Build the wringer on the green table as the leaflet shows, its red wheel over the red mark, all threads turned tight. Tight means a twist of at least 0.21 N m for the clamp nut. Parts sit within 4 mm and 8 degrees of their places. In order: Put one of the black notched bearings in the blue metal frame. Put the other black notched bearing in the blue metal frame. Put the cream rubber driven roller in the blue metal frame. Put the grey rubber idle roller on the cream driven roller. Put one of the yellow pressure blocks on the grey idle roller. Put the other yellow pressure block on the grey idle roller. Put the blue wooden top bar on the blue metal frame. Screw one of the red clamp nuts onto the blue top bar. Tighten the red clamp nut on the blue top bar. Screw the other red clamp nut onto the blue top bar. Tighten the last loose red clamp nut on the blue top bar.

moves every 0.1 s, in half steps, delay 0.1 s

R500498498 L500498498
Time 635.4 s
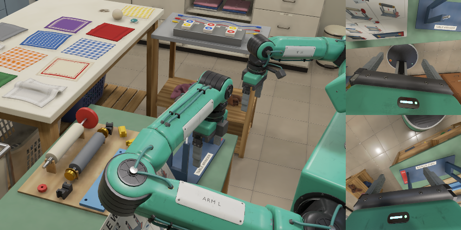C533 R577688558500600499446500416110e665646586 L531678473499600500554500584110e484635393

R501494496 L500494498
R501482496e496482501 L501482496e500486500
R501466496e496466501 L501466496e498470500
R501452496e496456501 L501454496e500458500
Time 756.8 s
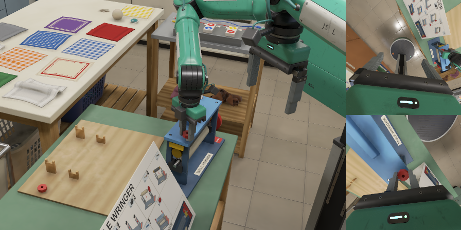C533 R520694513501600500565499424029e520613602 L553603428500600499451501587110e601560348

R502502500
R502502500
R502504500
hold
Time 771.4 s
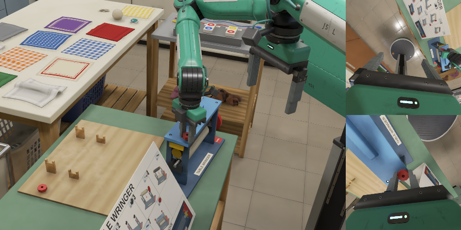C533 R520696512501600499565499424029e521614602 L553603428500600499451501587110e601560348

R503502503
hold
R505502503
R507502506
R509502506
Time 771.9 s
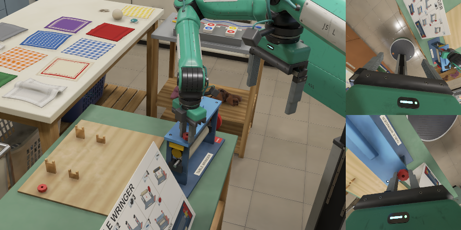C533 R520696512501600499565499424029e521614602 L553603428500600499451501587110e601560348

R510504509
R513504507
R511502507
R509504504
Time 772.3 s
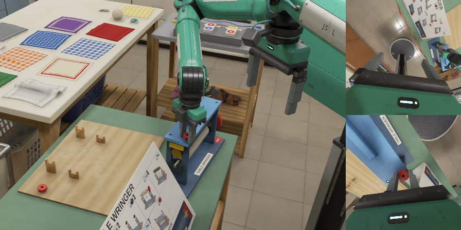C533 R520696512500600499565499424029e521614603 L553603428500600499451501587110e601560348

R506504501
R504504499
R500502498
R501504496
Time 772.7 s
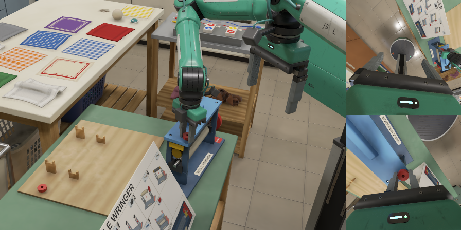C533 R520696512500600499565499424029e521614602 L553603428500600499451501587110e601560348

R499504496
R499502498
hold
R500502498
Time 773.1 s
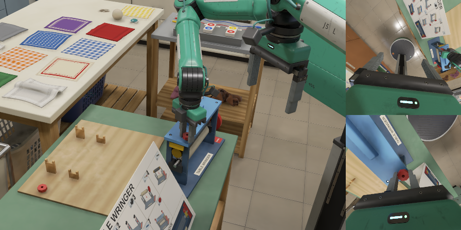C533 R520696512501600499565499424029e521615602 L553603428500600499451501587110e601560348

hold
R503502497
hold
R505502495
R506502493
R508502492
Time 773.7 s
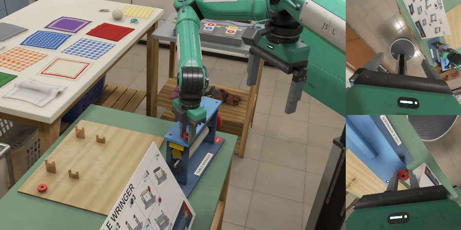C533 R520696512501600499565499424029e521615602 L553603428500600499451501587110e601560348

R511502490
hold
hold
R511502490499528498500
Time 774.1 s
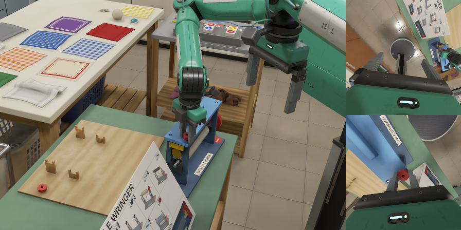C533 R520696512500600500565500424029e520615602 L553603428500600499451501587110e601560348

R511504490499560498500
R511504490498586500500
R511504490498602500500
R511504488498610500500
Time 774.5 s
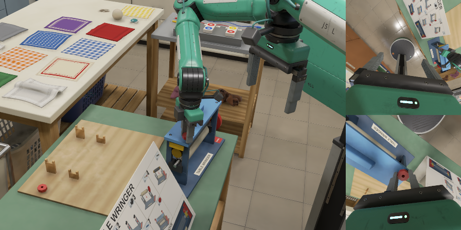C533 R520696513500600500530500405029e521616602 L553603428500600499451501587110e601560348

R511504488498612500500
R511504488498612500500
R511504488498612500500
R512504486498612500500e503516497
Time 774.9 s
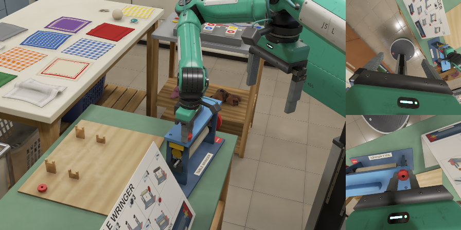C533 R520696513500600501449501414029e523619602 L553603428500600499451501587110e601560348

R512504486496610499500e503512497
R512504486496610499500e505514497
R510504486496612501500
R510504486498614501500
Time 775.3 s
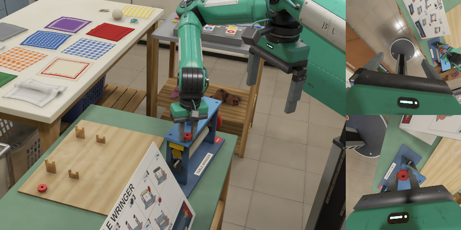C533 R520696513501600501402501480029e524621603 L553603428500600499451501587110e601560348

R510504486498612500500
R510504486496610501500
R510504486496612501500
R508504485498612500500
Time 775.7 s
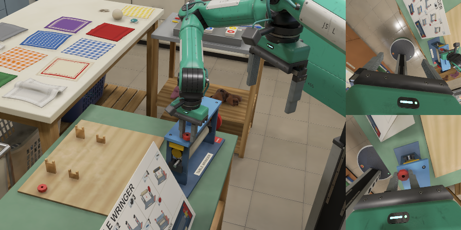C533 R520696513501600501421500561029e526624603 L553603428500600499451501587110e601560348

R507504487498612500500e505518495
R507504487498612501500e505516497
R507504487498612501500
R507504487498612501500
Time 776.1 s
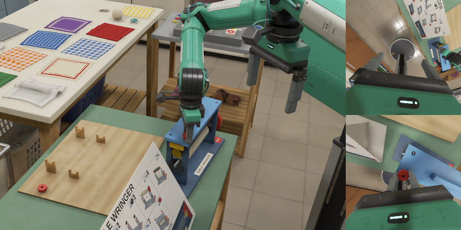C533 R521696513501600501493499600029e528627603 L553603428500600499451501587110e601560348

R507504487498612501500
R507504489498612501500
R509504490498606500500
R509504490498570500500
